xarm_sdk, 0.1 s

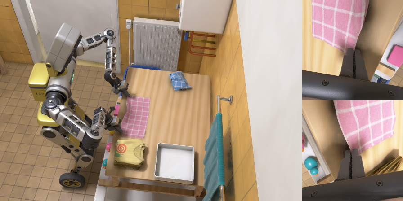R 393 -157 845, 54 -4 -84, 83 -8 55, 2. L 420 138 846, 54 -5 -84, -84 7 -54, 2. Base. Camera 545 -1208 2484, 2 62 -78, 100 2 4
right.set_servo_cartesian([392.6, -157.2, 845.3, 146.9, -0.4, 85.0])
right.set_gripper_position(16)
left.set_servo_cartesian([419.6, 138.4, 845.7, -147.2, -0.1, -95.1])
left.set_gripper_position(16)
base.move(0.0, 0.0, 0.0)

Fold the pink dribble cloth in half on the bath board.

right.set_servo_cartesian([391.6, -157.2, 845.3, 146.4, 0.0, 85.0])
right.set_gripper_position(0)
left.set_servo_cartesian([418.4, 139.4, 844.7, -146.7, 0.0, -95.1])
left.set_gripper_position(0)
